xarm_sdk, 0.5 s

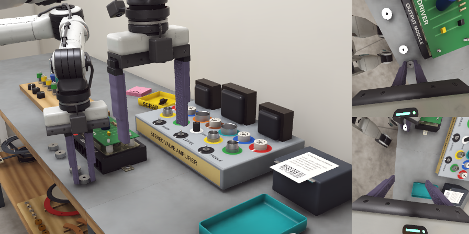R 527 -200 1017, 0 0 -100, 90 43 0, 108. L 380 -24 837, 0 -1 -100, 98 18 0, 24. Camera 467 -850 1288, 14 92 -36, 99 -16 -3
right.set_servo_cartesian([527.5, -200.4, 1016.8, 179.8, 0.2, 115.3])
right.set_gripper_position(715)
left.set_servo_cartesian([379.9, -23.7, 837.3, -180.0, 0.5, 100.1])
left.set_gripper_position(158)

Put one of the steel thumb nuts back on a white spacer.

right.set_servo_cartesian([527.5, -200.5, 1016.8, 179.8, 0.2, 115.3])
left.set_servo_cartesian([380.3, -23.6, 880.8, -179.9, 0.2, 128.5])
left.set_gripper_position(0)
